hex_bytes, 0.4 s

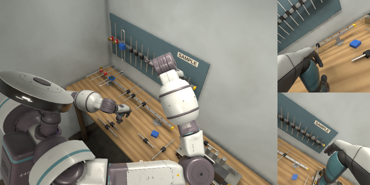R 199 705 784, 0 100 0, 73 0 68, 119, tips 21 -14 152, 30 130 154, 6 130 155. L -61 1129 918, 0 100 1, -64 1 -77, 19, tips 24 -31 133, 25 -85 135, 9 -55 92. Base. Camera 1211, 3 68 73, 100 -4 0

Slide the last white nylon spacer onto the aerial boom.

800800800800800800000800800800800800800800800800CEDA7B8AD7FD80A89AD70800800800800800800800800800800800800
